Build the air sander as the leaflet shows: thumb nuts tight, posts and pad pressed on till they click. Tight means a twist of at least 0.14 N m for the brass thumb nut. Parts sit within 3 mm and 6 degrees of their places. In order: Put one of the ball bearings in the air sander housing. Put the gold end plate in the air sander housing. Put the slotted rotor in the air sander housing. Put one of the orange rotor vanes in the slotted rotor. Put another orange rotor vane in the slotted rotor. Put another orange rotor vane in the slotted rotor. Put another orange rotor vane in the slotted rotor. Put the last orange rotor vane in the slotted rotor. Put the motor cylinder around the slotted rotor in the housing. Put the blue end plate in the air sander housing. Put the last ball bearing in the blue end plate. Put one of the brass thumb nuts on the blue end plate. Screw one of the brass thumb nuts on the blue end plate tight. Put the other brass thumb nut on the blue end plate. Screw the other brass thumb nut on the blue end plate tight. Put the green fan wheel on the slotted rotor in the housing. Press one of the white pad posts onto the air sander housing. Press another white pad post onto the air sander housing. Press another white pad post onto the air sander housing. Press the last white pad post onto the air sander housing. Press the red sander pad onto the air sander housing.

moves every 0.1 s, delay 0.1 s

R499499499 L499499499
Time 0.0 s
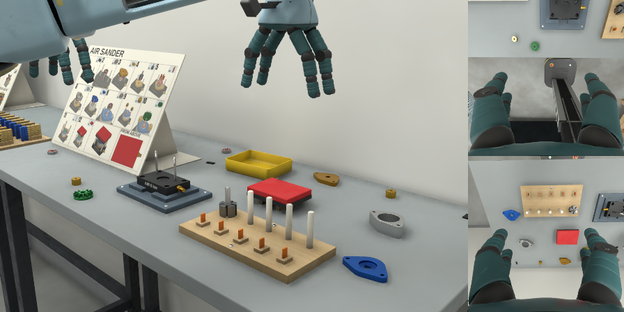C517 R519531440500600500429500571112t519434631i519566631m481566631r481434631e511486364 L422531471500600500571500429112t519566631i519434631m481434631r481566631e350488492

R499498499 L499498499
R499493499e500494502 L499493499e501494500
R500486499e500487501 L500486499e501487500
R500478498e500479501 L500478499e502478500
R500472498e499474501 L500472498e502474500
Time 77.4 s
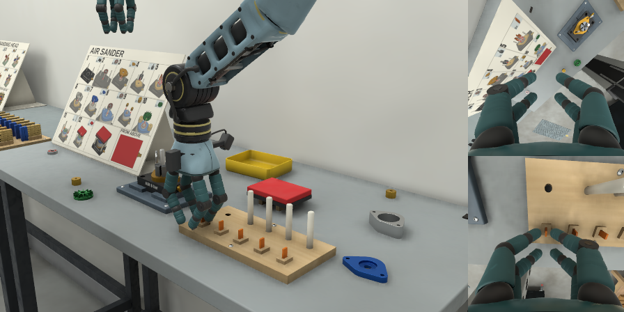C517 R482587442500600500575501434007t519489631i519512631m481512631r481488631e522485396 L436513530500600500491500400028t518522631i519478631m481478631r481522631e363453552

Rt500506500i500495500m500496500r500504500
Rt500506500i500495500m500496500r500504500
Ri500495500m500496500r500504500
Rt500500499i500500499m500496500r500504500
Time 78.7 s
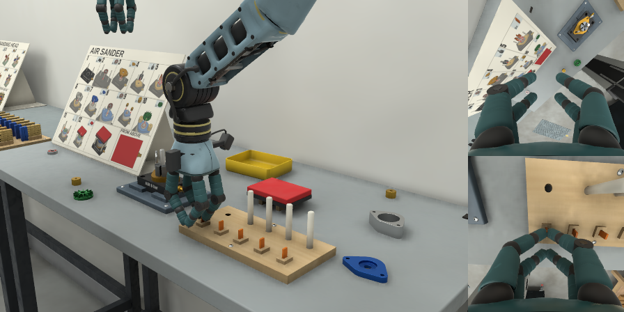C517 R482587442500600500575501434000t519495631i519508631m481506630r481495630e522485396 L436513530500600500491500400028t518522631i519478631m481478631r481522631e363453552

R499485500500499499500
R499473501500497499500
R498463502500494500500
R495455508500491500500
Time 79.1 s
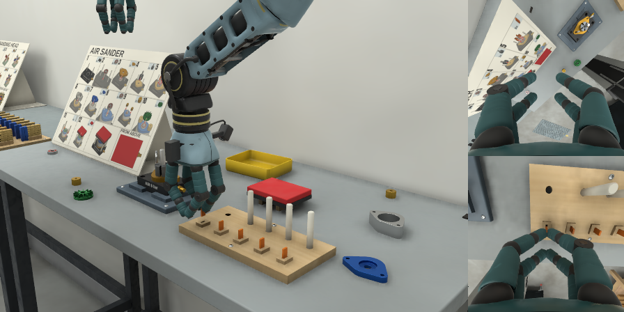C517 R482580443500600501577500436000t519495631i519508631m481506630r481495630e523482394 L436513530500600500491500400028t518522631i519478631m481478631r481522631e363453552

R491452514500488500500e506479508
R486459524499486500500
R481468533499484500500
R476479543499482500500
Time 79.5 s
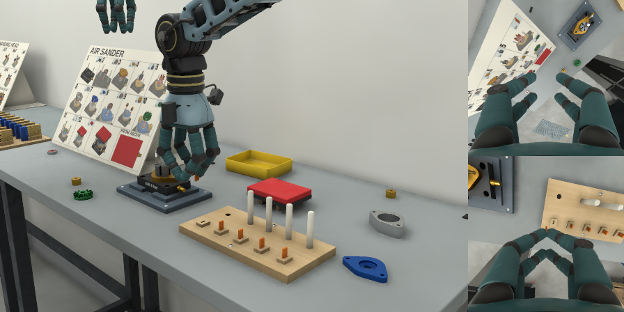C517 R479566449500600500585500448000t519495631i519508631m481506630r481495630e525476399 L436513530500600500491500400028t518522631i519478631m481478631r481522631e363454552

R472486551500480500500
R469490555500480500500
R467492556500480500500
R469495553500482500500
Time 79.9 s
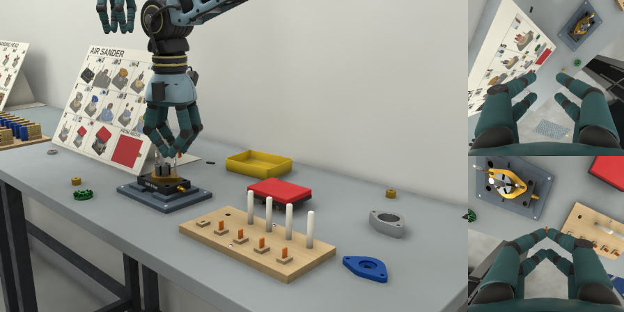C517 R470562466500600499595499468000t519495631i519508631m481506630r481495630e522477420 L436513530500600500491500400028t518522631i519478631m481478631r481522631e363453552

R472499548501485500500
R478506537501489500500
R485512526501492500500
R492515515501495500500
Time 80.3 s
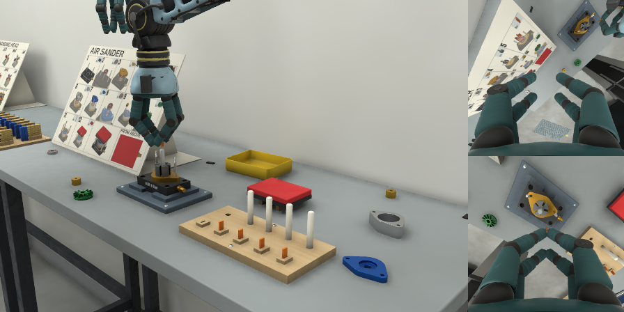C517 R462563480501600499598499482000t519495631i519508631m481506630r481495630e515480434 L436513530500600500491500400028t518522631i519478631m481478631r481522631e363453552

R497514506
R499509501
hold
hold
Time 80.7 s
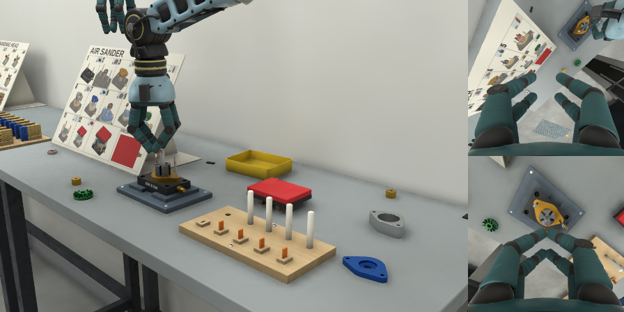C517 R461567482501600500599499485000t519495631i519508631m481506630r481495630e513482436 L436513530500600500491500400028t518522631i519478631m481478631r481522631e363453552

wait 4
R501500498
hold
hold
hold
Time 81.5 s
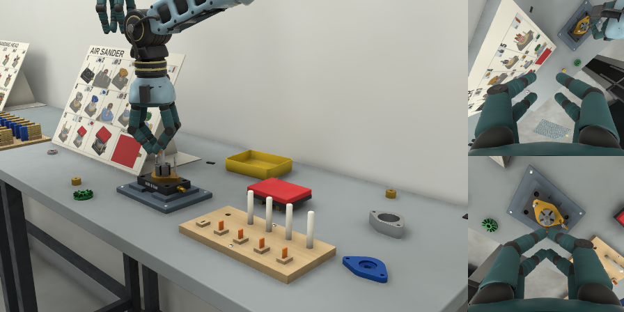C517 R461567482501600500599499485000t519495631i519508631m481506630r481495630e513482436 L436513530500600500491500400028t518522631i519478631m481478631r481522631e363454552

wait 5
R500500498
R500501498501500499500
R500502498e499497503
R500503498e499498503
R500504499
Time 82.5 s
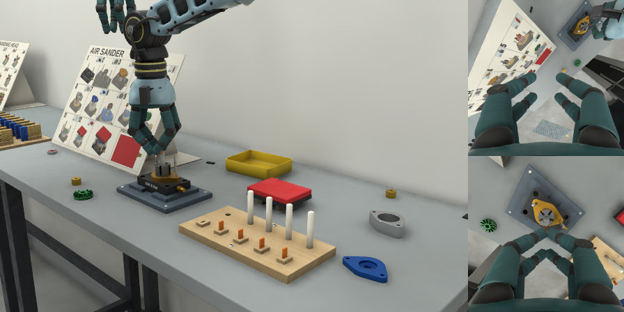C517 R461568482502600500599499485000t519495631i519508631m481506630r481495630e513482436 L436513530500600500491500400028t518522631i519478631m481478631r481522631e363453552

R500506499
R500507499
R500507498
R500507498
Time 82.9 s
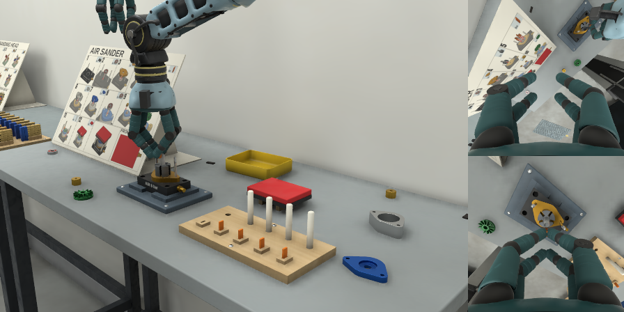C517 R461570482502600501599499485000t519495631i519508631m481506630r481495630e513483437 L436513530500600500491500400028t518522631i519478631m481478631r481522631e363454552

R500507498
R499507498
R499507499t500510496i500481491
R500507499
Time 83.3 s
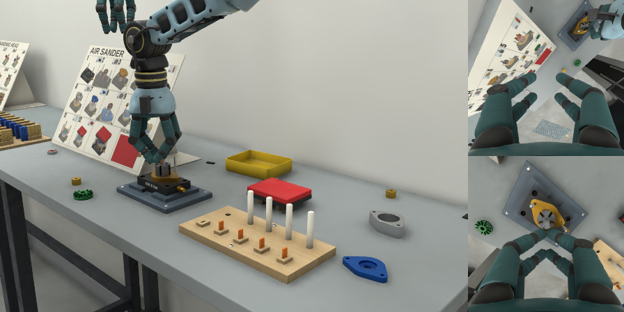C517 R461572482502600500599499484000t519495631i519508631m481506630r481495630e512484437 L436513530500600500491500400028t518522631i519478631m481478631r481522631e363454552

R500507499
R500506499
R500505499
hold
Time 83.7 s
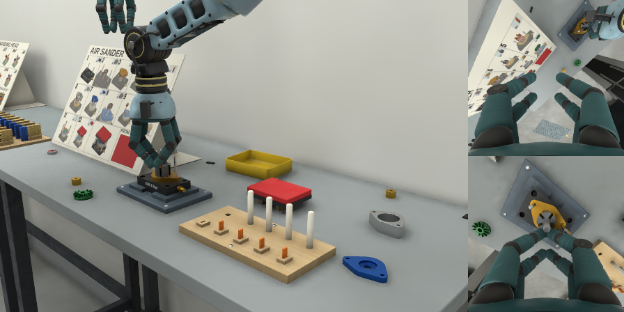C517 R461575482502600501599499485000t519494632i519508631m481506630r481495630e511485437 L436513530500600500491500400028t518522631i519478631m481478631r481522631e363454552

R500501499
hold
hold
R499499499t500506498i500491496m500493497r500507497
R498499499t500499500i500499500m500499500r500499500
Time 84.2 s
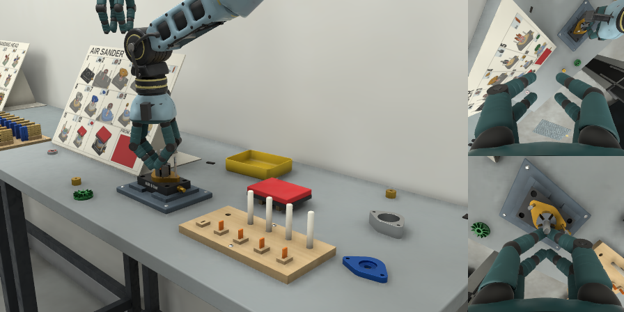C517 R461575482502600501599499484000t519494632i519508631m481506630r481495630e511485437 L436513530500600500491500400028t518522631i519478631m481478631r481522631e363454552

Rt500498500i500502500m500502500r500498500
R499500499t500496500i500504500m500504500r500496500
Rt500496500i500505500r500498500
Rm500502500r500499500
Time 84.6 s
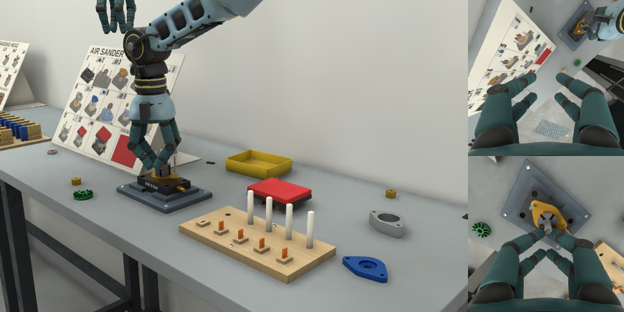C517 R461575482502600501599499485004t519491632i519511632m481508630r481491630e511485437 L436513530500600500491500400028t518522631i519478631m481478631r481522631e363454552

Rt500497499i500501499m500502500r500498500
Rm500502500
Rm500502501r500497501
Rm500502501
